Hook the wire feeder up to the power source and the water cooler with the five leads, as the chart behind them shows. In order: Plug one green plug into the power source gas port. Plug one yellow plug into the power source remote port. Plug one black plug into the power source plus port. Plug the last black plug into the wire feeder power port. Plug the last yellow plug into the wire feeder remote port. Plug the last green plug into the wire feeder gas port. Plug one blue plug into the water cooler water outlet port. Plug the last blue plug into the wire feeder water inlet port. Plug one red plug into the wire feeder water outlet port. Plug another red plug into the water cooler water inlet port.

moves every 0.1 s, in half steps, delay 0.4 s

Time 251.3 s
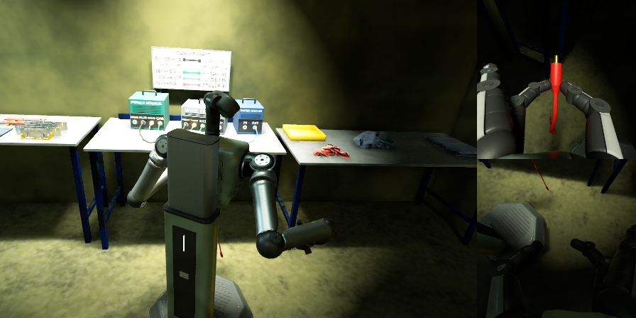C524 R581737548472574561591500542043t500469644i523601631m500530646r477600631e541670467 L488718677575547547553500415010t500513644i523412640m500486646r477416643e385713593

R498458500e500460500 L500460500e498458502
R498460500e500460500 L500460500e500460502
R500460500e500460500 L498458500e500460500
R500458500e500458500 L498456500e500458502
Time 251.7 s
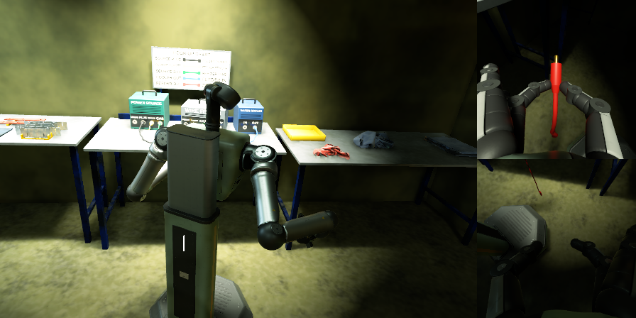C524 R581728548472574561591500542043t500469644i523601631m500530646r477600631e541661467 L488709677575547547553500415010t500513644i523412640m500486646r477416643e385703593

R500458500e500458500 L500458500e500458502
R498460500e500460500 L500460500e500460500
R498460500e500460500 L500460500e500460500
R500454500e500458500 L498456500e498458502
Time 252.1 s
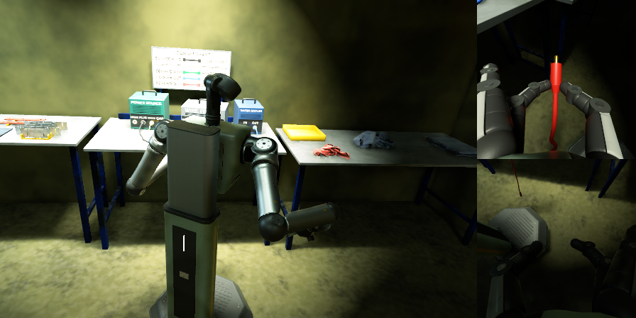C524 R581720548472574561591500542043t500469644i523601631m500530646r477600631e541654467 L488702677575547547553500415010t500513644i523412640m500486646r477416643e385697593

R500456500e500458500 L498456500e498458502
R498460500e500460500 L498458500e500458500
R500460500e500460500 L500460500e502458498
R500456500e500458500 L500458498e500458500
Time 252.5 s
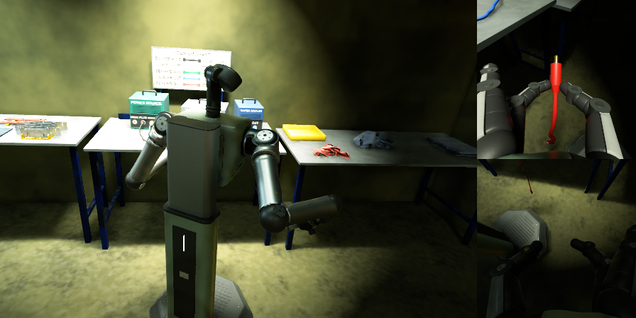C524 R581710548472574561591500542043t500469644i523601631m500530646r477600631e541643467 L488692677575547547553500415010t500513644i523412640m500486646r477416643e385685593

R500458500e500458500 L500458498e498458502
R498456500e500458500 L498456500e499458504
R498458500e500458500 L498458500e500458502
R498458500e500458500 L498458500e500458502
